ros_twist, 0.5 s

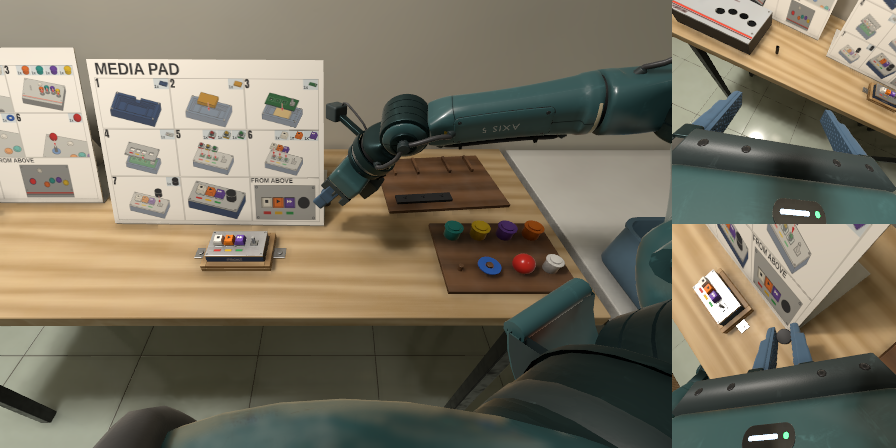R 496 -235 87, 50 33 -80, 56 -83 1, 19. L 415 377 208, 74 -19 -64, -25 -97 -1, 110. Base. Head -29 45. Camera 100 -39 457, 62 -34 -71, -48 -88 0

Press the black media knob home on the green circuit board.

right_twist: {linear: {x: 0.005, y: 0.238, z: -0.005}, angular: {x: 0.01, y: -0.01, z: 0.81}}
right_gripper: {position: 0.000}
left_twist: {linear: {x: 0.000, y: 0.000, z: 0.000}, angular: {x: 0.00, y: 0.00, z: 0.00}}
left_gripper: {position: 0.110}
cmd_vel: {linear: {x: 0.000, y: 0.000}, angular: {z: 0.000}}
head: {pan: 0.00, tilt: 0.00}
